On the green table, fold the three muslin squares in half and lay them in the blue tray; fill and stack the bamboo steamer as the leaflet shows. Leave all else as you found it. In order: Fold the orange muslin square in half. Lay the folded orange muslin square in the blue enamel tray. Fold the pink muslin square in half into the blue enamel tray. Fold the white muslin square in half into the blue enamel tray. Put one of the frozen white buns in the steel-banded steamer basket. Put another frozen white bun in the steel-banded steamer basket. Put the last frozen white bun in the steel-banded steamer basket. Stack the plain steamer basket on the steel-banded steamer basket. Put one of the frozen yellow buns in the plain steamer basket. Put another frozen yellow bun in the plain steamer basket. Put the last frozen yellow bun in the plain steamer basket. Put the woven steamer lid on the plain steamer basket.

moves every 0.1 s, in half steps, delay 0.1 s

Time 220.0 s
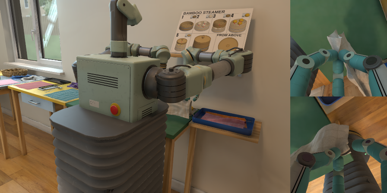C516 R566578516507600499495499400017t500495646i528516647m489506648e601519460 L525578541496600507554497584002t500508647i507495646m492495646e458516557

B500494500
B501492500
B502482500
B503468500
B504455500
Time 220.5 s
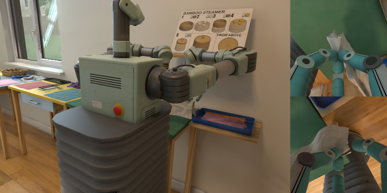C516 R569578514508600499495499400017t500495646i528516647m489506648e606519457 L529578539497600506554497584002t500508647i507495646m492495646e464516554

B506445500
B506439500
B506435500
B506435500
B507436501
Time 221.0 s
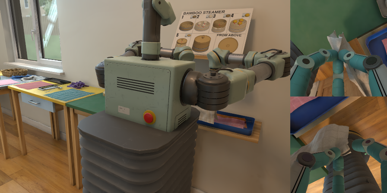C516 R598578499507600499495499400017t500495646i528516647m489506648e631519444 L557578524496600507554497584002t500508647i507495646m492495646e489516541

B506440500
B505446500
B504456500
B504467500
B502479500
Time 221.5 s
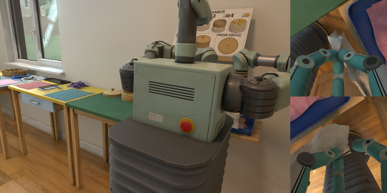C516 R623579486507600499495500400017t500495646i528516647m489506648e657519431 L582578511495600507554497584002t500508647i507495646m492495646e514516528

hold
hold
hold
hold
hold
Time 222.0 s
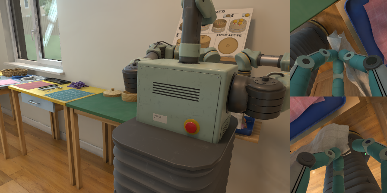C516 R624578485508600499495499400017t500495646i528516647m489506648e661519429 L583578511496600506554497584002t500508647i507495646m492495646e518516526

hold
hold
hold
hold
hold
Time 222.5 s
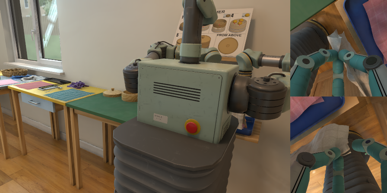C516 R625578485507600499495499400017t500495646i528516647m489506648e661519428 L584578510496600507554497584002t500508647i507495646m492495646e519516525

hold
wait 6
R499496502503500499500 L499496502503500499500
R500492506505500498500 L500492506503500497500
R502488511508500496500 L501488511506500494500
R503484516511500493500 L500484517510500491500
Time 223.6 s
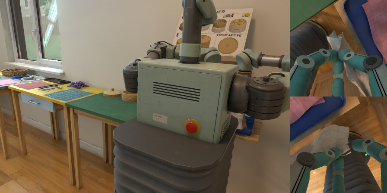C516 R625578486508600500495501400017t500495646i528516647m489506648e661519428 L584578511497600508554496584002t500508647i507495646m492495646e519516525

R503480522513498492500 L503482522513500487500
R505478529518498491500 L503480528515498486500
R508478532518498489500 L509482530517498487500
R512482534518498489500 L512484534517498487500
R516488535518500489500 L516490535517500489500
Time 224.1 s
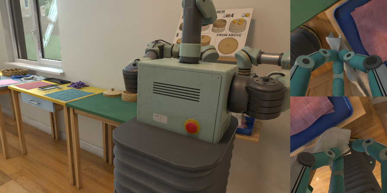C516 R627575491513599510496511401017t500495646i528516647m489506648e661518429 L586575516504599516552484584002t500508647i507495646m492495646e516514526

R520494534517500489500 L518494534516500491500
R520498534516500491500 L520498534516500491500
R521502532514500490500 L519504532513500492500
R518512527513500494500 L516514527511500491500
R514522522510500495500 L511524518508500494500
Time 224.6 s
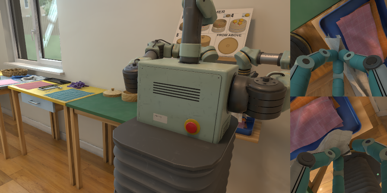C516 R631574498519596520498521402017t500495646i528516647m489506648e660517429 L590575523510596526551472581002t500508647i507495646m492495646e516514526

R508528513 L507528511
R504530506503500497500 L502528505
R501524503 L501524503
R500518500 L500518500
R498510499
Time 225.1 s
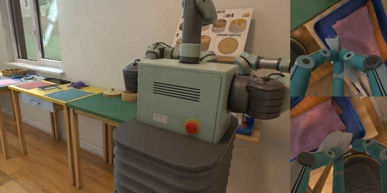C516 R632580501521595524498524403017t500495646i528516647m489506648e661521430 L591580525512595529550469581002t500508647i507495646m492495646e516517527

hold
hold
hold
hold
hold
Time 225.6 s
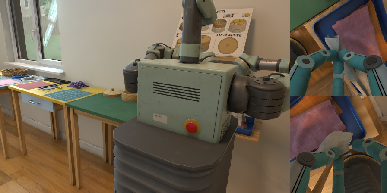C516 R632581501521595524498525403017t500495646i528516647m489506648e661522430 L591581525512595529550469581002t500508647i507495646m492495646e516518527

hold
R499496497 L499498497
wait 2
R499500497 L499500497
R500504500 L500504500
R502508501 L500508500
R503512503 L501512503
R502516505 L502518505503500499500
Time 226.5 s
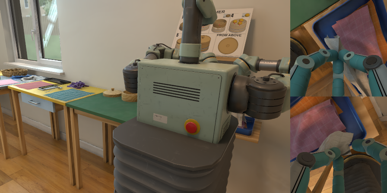C516 R633582501521595524498524403017t500495646i528516647m489506648e661522430 L591582526512595529551469581002t500508647i507495646m492495646e517519527

R502520507501500498500 L504522508
R504524508 L504524508
R504524508 L504524508
R504524506501500498500 L504522506502500501500
R502520505 L502520505
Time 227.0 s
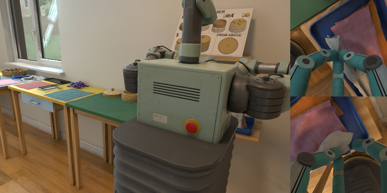C516 R633586503522595524498525403017t500495646i528516647m489506648e661525431 L592587527512595530550468580002t500508647i507495646m492495646e517522527

R503514503 L502514505
R501510503 L501510503
hold
hold
hold
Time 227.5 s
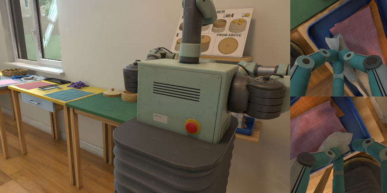C516 R634589504522594524498525403017t500495646i528516647m489506648e661527432 L593590528512595530551468580002t500508647i507495646m492495646e518524527

L498498499
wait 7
R498500499 L499500497
R500504500 L499504497
R500510500 L499508497
R500514500 L500512500
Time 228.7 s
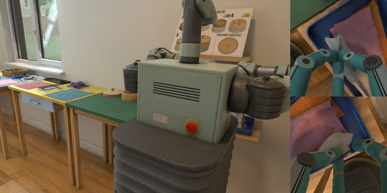C516 R634590504522594524498525403017t500495646i528516647m489506648e661528432 L593590528512595530550468580002t500508647i507495646m492495646e518524527

R503516503 L502514505503500499500
R506518508503500499500 L505514510
R508516513 L509510516
R511512518 L512506521503500499500
R514508522501500496500 L514504522
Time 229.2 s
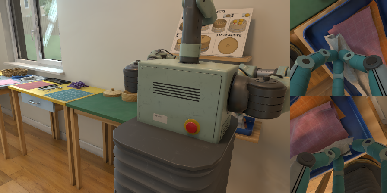C516 R635593505523594525498526403017t500495646i528516647m489506648e661530432 L594593530513594531550467580002t500508647i507495646m492495646e519526527

R515506524 L514504522
R513506524501502496500 L514504522504498499500
R513506524 L514504522
R514508522503502497500 L514506522
R514508522 L514506522
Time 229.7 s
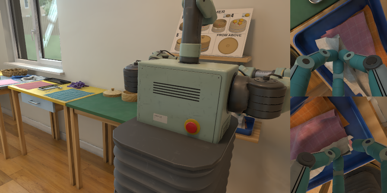C516 R638595510524594525498526403017t500495646i528516647m489506648e659531435 L597594535512594533550465580002t500508647i507495646m492495646e521527527

R512508519 L510506520503500499500
R511506518 L509504518
R508504513 L506502513
R505502510 L506500508
R502500505501500498500 L502500505
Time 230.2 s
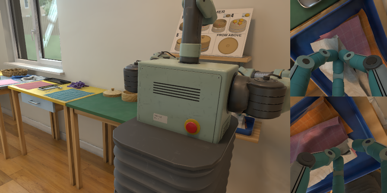C516 R641597514525593526498527404017t500495646i528516647m489506648e658533436 L599596538513593534550464579002t500508647i507495646m492495646e523529527

hold
hold
hold
hold
hold
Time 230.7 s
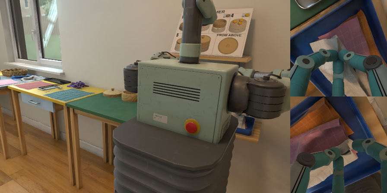C516 R641597515526593526498527404017t500495646i528516647m489506648e657533437 L600596539513593534550464579002t500508647i507495646m492495646e523529526

hold
R502498501 L501498498
R504498501 L504500501502500501500
R509500505 L508502503
R511502506501500498500 L511504506
R516504510 L516504508
R519504513499502496500 L518506508501500498500
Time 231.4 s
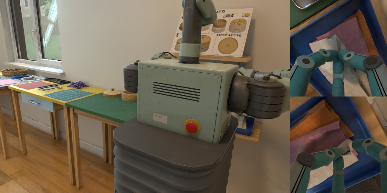C516 R642598516526593526498527404017t500495646i528516647m489506648e657534437 L601597540513593535550464579002t500508647i507495646m492495646e524530526

R520506515499502496500 L520508509
R522506516499502496500 L520508509503500499500
R520506515499502496500 L521510512503500499500
R520506515499502496500 L520512511
R520508515499502496500 L517514512
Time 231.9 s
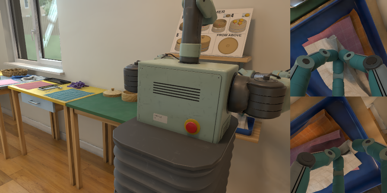C516 R647599519529592525498527404017t500495646i528516647m489506648e656534439 L606599542513593535550463579002t500508647i507495646m492495646e528532525

R518512517498502495500 L515516512
R518514517498502495500 L514516513
R516514516498502495500 L514518513
R516514516498502495500 L513518513
R516512516 L513518513
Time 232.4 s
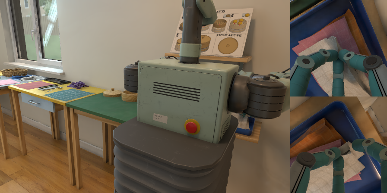C516 R651602522532592523497525403017t500495646i528516647m489506648e654536442 L609602545513593536549463579002t500508647i507495646m492495646e531535524

R515514518498502495500 L511518510
R513516517 L509520511
R511518517498502495500 L507520511500500500500
R508520513497502497500 L505522510
R506518513497502497500 L505520510497500501500
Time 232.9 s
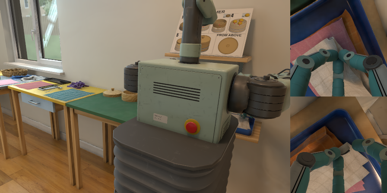C516 R654606526535591521497524403017t500495646i528516647m489506647e650538445 L611607547513593535549463579002t500508647i507495646m492495646e534538522

R505516510497502497500 L504518508
R503512510497500497500 L502512505
R502508507 L501508503
R501504503 L499504502
hold
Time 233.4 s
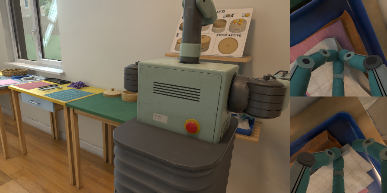C516 R655609528536591519497522402017t500495646i528516647m489506647e647540448 L612610549513593534550464579002t500508647i507495646m492495646e535541521

hold
hold
R498496499t500487501i488493500m494504499 L498496499t500505499i504499500m497499500
R500496500t500481501i490494500m492505499 L500496500t500513499i512494500m489495500
R499494502m491506500 L501494503t500515499i513493500m488494500
R501494503t500495500m496503500 Lt500508500i508496500m493496500
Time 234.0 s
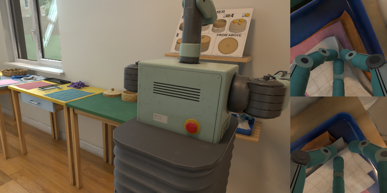C516 R655609528536591519497522402021t500484646i520512647m486508646e647541449 L612610549513593534550464579010t500514646i511494646m489494646e536541521

R499492502t500501500 L501492503t500501500i502499500
R501492503t500503500m501499500 L501492503t500498501
hold
R501494503 L501494503
R501494503 L501494503
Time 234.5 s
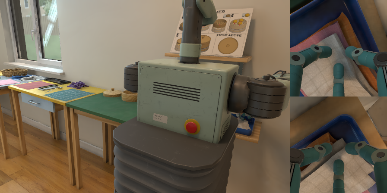C516 R655608529536591519497522402024t500480647i518510647m483510646e646540449 L613610550513593534550464579025t500520647i518490646m482490646e536541521

R501492503 L501492503
R499488497 L498488499
R496482494 L496482494
R493474489 L492474491
R492466487 L492466487
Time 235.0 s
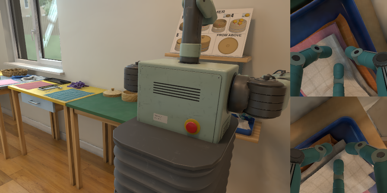C516 R656607530536591519497522402024t500480647i518510647m483510646e646540450 L613608551513593534550464579025t500520647i518490646m482490646e537540521

R491458484 L488460485
R489456483 L489456483
R489454483 L487454483
R489456483 L489454483
R491460484 L491460484
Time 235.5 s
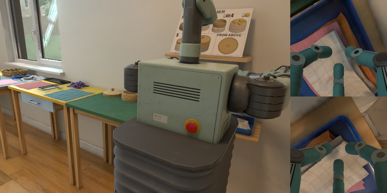C516 R654600527537591519497522402024t500480647i518510647m483510646e648535448 L612602548513593535550464579025t500520647i518490646m482490646e534535522

R492466487 L492468487
L492478491
hold
hold
hold
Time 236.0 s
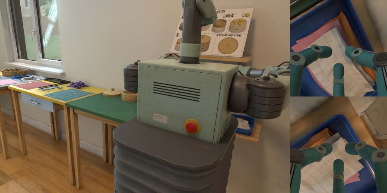C516 R653595525536591519497522402024t500480647i518510647m483510646e649531446 L610596546513593535550464579025t500520647i518490646m482490646e533531523

hold
R500498494t500491500i507504500m492505500 L492494493
R503500491502500501500t500483500i514508500m485509500 L481490487
R509504486504500501500t500479500i518511500m481511500 L469486479
R512506483505498504500i514508500 L457482472
R516510478507498504500 L441478467498494499500
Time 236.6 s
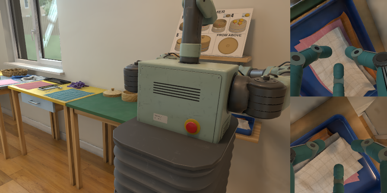C516 R654595525536591520497522403053t500464647i529517647m470517647e650531445 L608595545513593534550464579025t500520647i518490646m482490646e531530523

R519512475507496504500 L429476467495486496500
R523516470509496503500 L424476476490476492500
R525516470509496503500 L425478485487466489500
R523518470509496503500 L430482495485460488500
R525518470509498505500 L432484500485456488500
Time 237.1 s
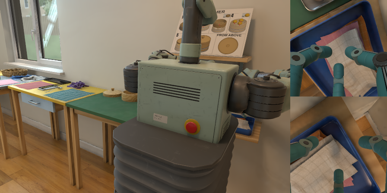C516 R657598520533591525498527404070t500457647i537522647m463522646e657534438 L596592540513594532540465585025t500520647i518490646m482490646e519527527

R522520472507498504500 L434486501485456488500
R521524476507498504500 L434486503483456488500
R515530480506498502500 L434486501483456488500
R512532485 L434486503483456488500
R506532489 L440486503487460489500
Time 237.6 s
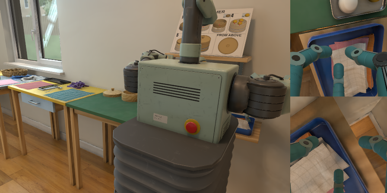C516 R662603516530590530499532405070t500457647i537522647m463522646e662538431 L584589540512596526511473596025t500520647i518490646m482490646e506528530

R502528494 L447488501489466490500
R501522496 L458490500490474492500
R501518498 L468492500491480495500
L481494500495488496500
R499504497
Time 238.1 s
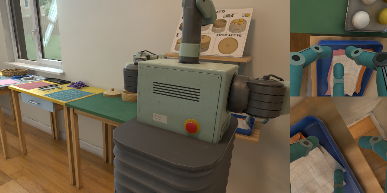C516 R663609515530590531499532405070t500457647i537522647m463522646e663542429 L574587540513597521488481597025t500520647i518490646m482490646e496530531

R499500497
hold
hold
R497502497
R496506499
R496510499
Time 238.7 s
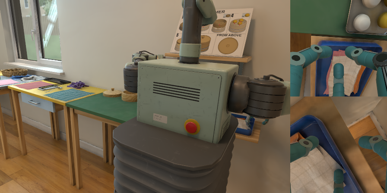C516 R663610515530590531499532405070t500457647i537522647m463522646e663542429 L573587540513597520486482597025t500520647i518490646m482490646e495530531

R496510499
R499508497
L499496497
R499502497
hold
